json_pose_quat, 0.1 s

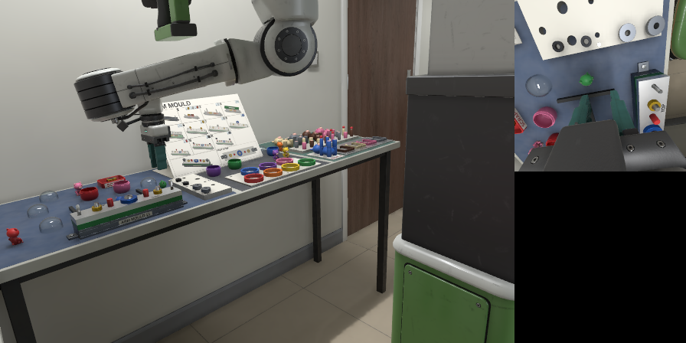R 783 155 906, -1 0 -100, -99 -11 0, 33. Base. Camera -297 473 1171, 82 -51 -27, -54 -84 -7
{"arm": {"position": [0.783, 0.155, 0.906], "rotation": [0.001, 0.744, -0.668, -0.002], "gripper": 0.033}, "base": [0.000, 0.000, 0.000]}

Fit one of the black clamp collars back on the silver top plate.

{"arm": {"position": [0.819, 0.115, 0.906], "rotation": [0.001, 0.744, -0.668, 0.000]}}
